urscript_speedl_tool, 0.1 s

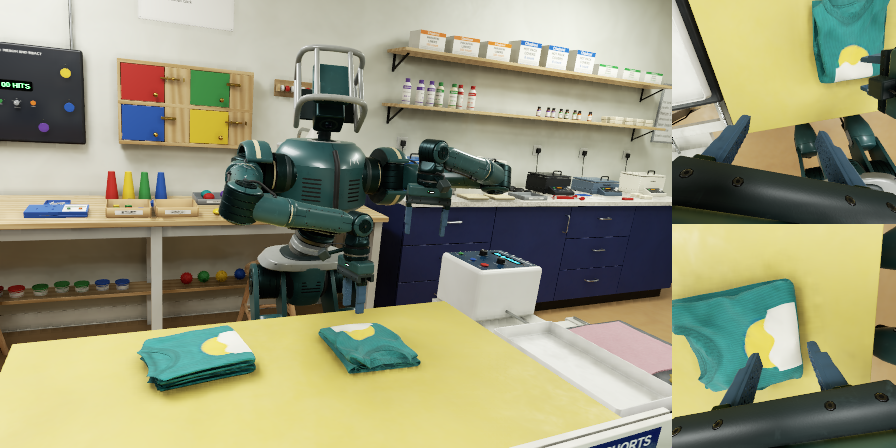R 84 485 1153, 3 100 -8, -44 8 89, 56. L 261 299 1248, 1 100 -2, -100 1 2, 80. Base. Camera 1368, 2 23 97, 100 -8 0

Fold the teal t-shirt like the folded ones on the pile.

speedl(in_tool([-0.018, 0.007, 0.057, 0.08, -0.01, 0.12]), a=5) # right
rq_move(125) # right
speedl(in_tool([-0.027, -0.017, -0.008, -0.01, -0.04, 0.61]), a=5) # left
rq_move(69) # left
set_base([0.000, 0.000, 0.00])
